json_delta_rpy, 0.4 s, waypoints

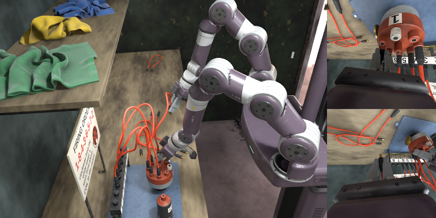R 429 -259 1058, 54 20 -82, -36 93 -1, 14. L 488 -45 968, 53 -29 -79, 48 88 0, 13. Base. Camera 431 814 1831, 3 -81 -58, -100 1 -6

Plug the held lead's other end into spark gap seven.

{"right": {"position": {"x": 4.1, "y": -1.2, "z": -1.7}, "rotation": {"roll": 0.1, "pitch": 0.1, "yaw": 0.0}, "grip": 0.00}, "left": {"position": {"x": 3.9, "y": -1.3, "z": -1.6}, "rotation": {"roll": 0.1, "pitch": -0.1, "yaw": 0.0}, "grip": 0.00}}
